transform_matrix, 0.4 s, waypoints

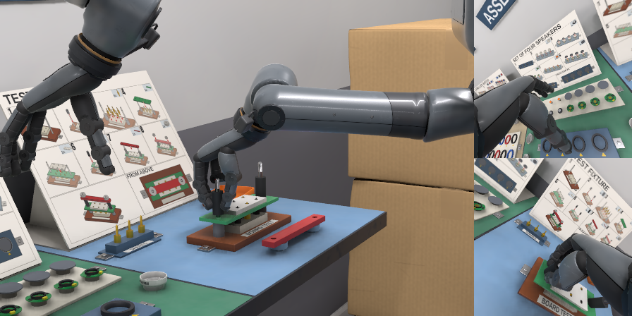R 493 -386 76, 1 0 -100, 94 -34 1, 11, tips 17 32 123, 25 59 124, 6 60 124, -13 40 64. L 606 -30 217, 0 0 -100, -100 1 0, 96, tips 17 13 122, 29 -106 123, 6 -107 125, -18 -107 121. Camera 181 862 419, 21 -96 -20, -98 -21 -3
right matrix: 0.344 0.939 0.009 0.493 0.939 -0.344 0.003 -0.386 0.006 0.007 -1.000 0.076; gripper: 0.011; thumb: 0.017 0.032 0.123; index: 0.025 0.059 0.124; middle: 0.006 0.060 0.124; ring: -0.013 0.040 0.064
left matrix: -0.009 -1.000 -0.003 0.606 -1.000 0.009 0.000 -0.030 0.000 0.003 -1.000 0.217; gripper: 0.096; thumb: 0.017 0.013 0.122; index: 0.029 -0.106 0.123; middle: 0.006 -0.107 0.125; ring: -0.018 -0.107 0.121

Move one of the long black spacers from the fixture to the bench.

right matrix: 0.344 0.939 0.009 0.493 0.939 -0.344 0.003 -0.386 0.006 0.007 -1.000 0.129; gripper: 0.000; thumb: 0.017 0.039 0.121; index: 0.025 0.055 0.123; middle: 0.006 0.055 0.122; ring: -0.013 0.040 0.059
left matrix: -0.008 -1.000 -0.003 0.606 -1.000 0.008 0.000 -0.030 0.000 0.003 -1.000 0.217
